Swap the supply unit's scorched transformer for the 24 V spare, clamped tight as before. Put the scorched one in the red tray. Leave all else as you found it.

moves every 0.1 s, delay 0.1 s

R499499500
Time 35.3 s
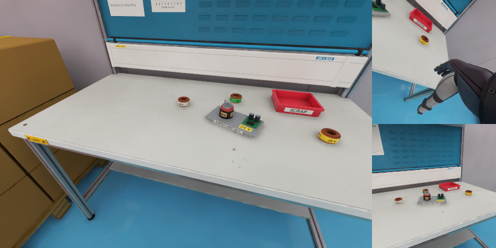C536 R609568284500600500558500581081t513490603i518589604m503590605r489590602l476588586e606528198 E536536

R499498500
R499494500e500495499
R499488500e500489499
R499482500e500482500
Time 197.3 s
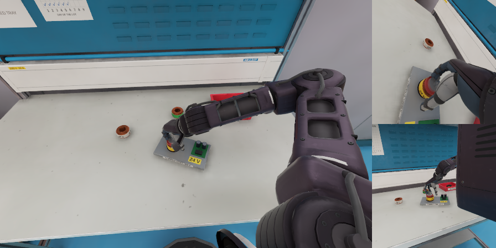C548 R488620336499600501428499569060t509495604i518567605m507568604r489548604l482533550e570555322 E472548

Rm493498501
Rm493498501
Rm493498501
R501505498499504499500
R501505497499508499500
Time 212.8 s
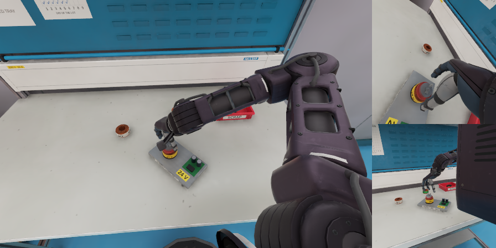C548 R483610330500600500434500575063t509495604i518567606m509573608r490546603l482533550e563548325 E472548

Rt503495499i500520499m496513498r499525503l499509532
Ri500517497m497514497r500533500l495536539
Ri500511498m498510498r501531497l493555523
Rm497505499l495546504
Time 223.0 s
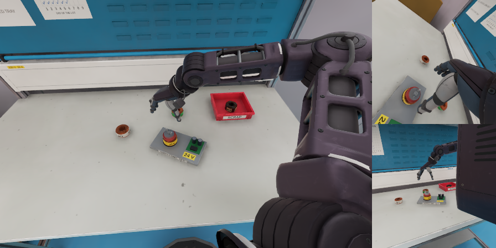C548 R483595346500600500410500544081t513490603i518589604m503589605r489590602l476588586e568538321 E472548

hold
hold
hold
hold
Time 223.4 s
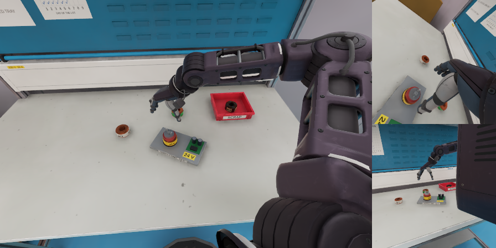C548 R483595346500600500410500544081t513490603i518589604m503589605r489590602l476588586e568538321 E472548

hold
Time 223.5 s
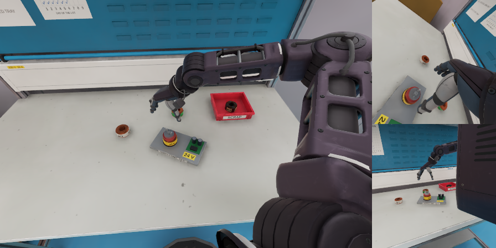C548 R483595346500600500410500544081t513490603i518589604m503589605r489590602l476588586e568538321 E472548

hold
hold
hold
hold
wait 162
done
